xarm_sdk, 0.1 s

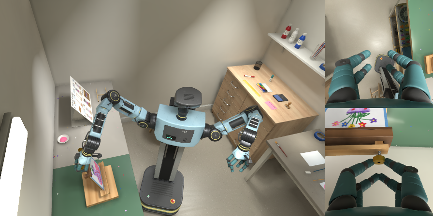R 464 -530 434, 23 -37 -90, 87 50 2, 18, tips 18 -17 130, 19 17 130, -19 5 126, -19 -5 126. L 340 336 551, 31 0 -95, 26 -96 9, 36, tips 19 26 131, 19 -26 131, -19 -26 131, -19 26 131. Base. Camera 1033 -101 1589, -71 -2 -70, -15 98 12
right.set_servo_cartesian([464.3, -530.0, 433.8, 178.8, 25.6, 119.4])
right.set_gripper_position(138)
right.move_thumb(17.9, -16.9, 129.8)
right.move_index(18.6, 17.4, 130.4)
right.move_middle(-18.6, 4.9, 125.8)
right.move_ring(-18.6, -4.8, 125.9)
left.set_servo_cartesian([340.0, 336.0, 551.4, 174.8, -17.2, 16.4])
left.set_gripper_position(271)
left.move_thumb(18.7, 26.1, 130.8)
left.move_index(18.6, -25.7, 130.5)
left.move_middle(-18.6, -25.7, 131.5)
left.move_ring(-18.6, 25.6, 131.3)
base.move(0.0, 0.0, 0.0)

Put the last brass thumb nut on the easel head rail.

right.set_servo_cartesian([463.7, -529.5, 431.5, 178.8, 25.6, 119.4])
right.set_gripper_position(24)
right.move_thumb(18.2, 10.1, 115.8)
right.move_index(19.6, -23.6, 103.5)
right.move_middle(-18.6, -20.8, 107.6)
right.move_ring(-18.6, 20.9, 107.7)
left.set_servo_cartesian([339.9, 335.9, 551.5, 174.8, -17.2, 16.4])
left.set_gripper_position(276)
left.move_thumb(18.7, 26.3, 130.7)
left.move_index(18.6, -26.8, 130.5)
left.move_middle(-18.6, -25.6, 131.5)
